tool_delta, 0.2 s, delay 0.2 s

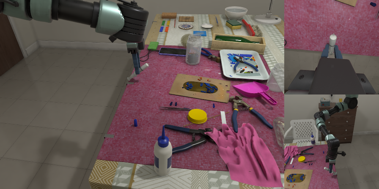R -39 482 825, 8 100 -2, -16 -1 -99, 17. Camera 550, -3 60 80, 100 4 0

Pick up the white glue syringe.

R501500493500534499483
